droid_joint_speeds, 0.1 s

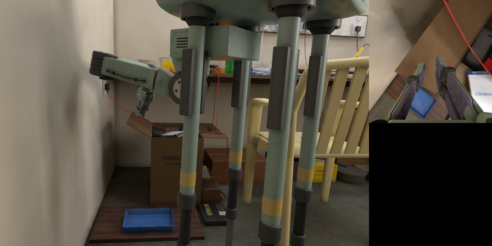R joints -20 101 93 103 106 77 -76, 769 -279 536, 46 -8 -89, -17 -98 0, 21. Torso joints 293. Camera -339 730 764, 61 -77 -18, -78 -62 3

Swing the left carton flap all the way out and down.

[0.01, -0.03, 0.03, -0.04, 0.03, -0.03, 0.03, 0.83, -0.001]
